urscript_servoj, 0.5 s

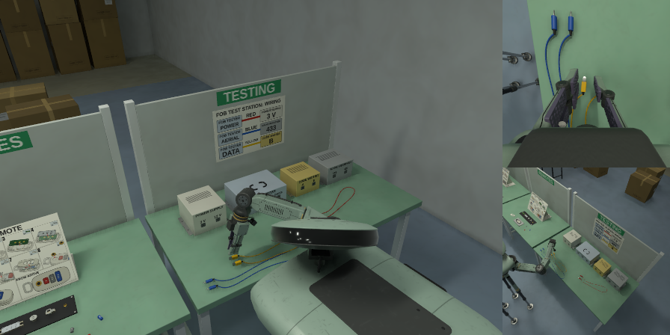R joints 69 102 -80 100 118 -86 -49, 710 -75 900, 4 31 -95, 99 -13 0, 27. Torso joints 578. Base. Camera -296 526 1966, 71 -50 -50, -59 -81 -2
servoj([1.2095, 1.7870, -1.3950, 1.7504, 2.0563, -1.4946, -0.8581])
rq_move(199)
set_torso([0.578])
set_base([0.000, 0.000, 0.0000])

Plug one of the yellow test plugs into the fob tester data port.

set_base([0.039, 0.006, -0.0861])
